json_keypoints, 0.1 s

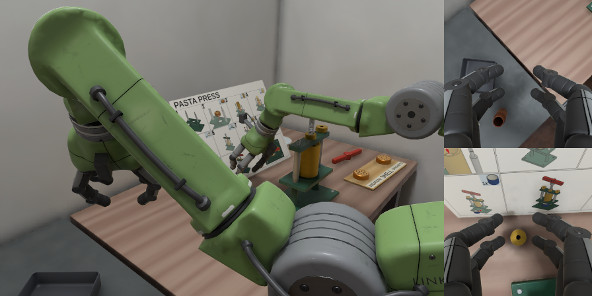R 704 -211 70, 47 -3 -88, -7 -100 0, 38, tips 18 -27 147, 18 27 147, -18 27 147, -18 -28 147. L 543 270 260, 38 -34 -86, -67 -74 0, 38, tips 18 27 147, 18 -27 146, -18 -27 146, -18 27 146. Base. Camera 113 515 522, 63 -67 -39, -73 -68 0
{"right": {"points": [647.9, -207.5, 176.1, 706.4, -182.3, 70.3, 702.3, -240.5, 70.3], "thumb": [18.0, -27.1, 146.9], "index": [18.4, 27.3, 146.9], "middle": [-18.4, 27.4, 146.7], "ring": [-18.4, -27.5, 146.7]}, "left": {"points": [496.9, 310.9, 362.6, 523.4, 248.0, 259.7, 562.5, 291.4, 259.8], "thumb": [18.4, 27.3, 146.8], "index": [18.4, -27.1, 146.5], "middle": [-18.4, -27.1, 146.5], "ring": [-18.4, 27.1, 146.5]}, "base": [0.0, 0.0, 0.000]}

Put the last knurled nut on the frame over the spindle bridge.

{"right": {"points": [646.8, -207.5, 166.3, 705.3, -182.3, 60.5, 701.2, -240.5, 60.4], "thumb": [18.0, -26.7, 146.9], "index": [18.4, 26.9, 146.9], "middle": [-18.4, 26.9, 146.6], "ring": [-18.4, -27.0, 146.6]}, "left": {"points": [497.2, 311.0, 362.5, 523.6, 248.1, 259.6, 562.8, 291.6, 259.7], "index": [18.4, -27.2, 147.0], "middle": [-18.4, -27.2, 147.0], "ring": [-18.4, 27.2, 147.0]}, "base": [0.1, 0.1, 0.000]}
